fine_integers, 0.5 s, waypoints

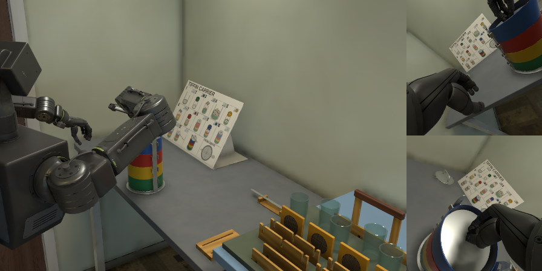R 629 71 202, 3 4 -100, 99 10 3, 7, tips 12 27 105, 17 47 106, 4 47 105, -10 41 102, -24 43 92. L 545 300 159, 21 -5 -98, -96 20 -21, 24, tips 13 -21 105, 17 -58 105, 3 -58 106, -10 -58 102, -24 -60 92. Base. Camera -497 -924 820, 77 51 -38, 55 -83 2
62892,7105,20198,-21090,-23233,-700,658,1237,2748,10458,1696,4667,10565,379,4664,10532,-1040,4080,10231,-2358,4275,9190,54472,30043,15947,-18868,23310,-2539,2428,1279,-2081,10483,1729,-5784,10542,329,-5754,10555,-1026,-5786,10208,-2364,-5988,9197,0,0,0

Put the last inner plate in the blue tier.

62849,7086,19712,-21095,-23238,-706,0,1363,4382,9924,1650,3496,10083,409,4059,10245,-1040,4126,10230,-2349,4272,9190,54480,30064,15928,-18867,23307,-2530,3284,1279,-1381,10584,1829,-6684,10742,329,-6254,10655,-1026,-5386,10008,-2264,-5888,9196,2,1,-1
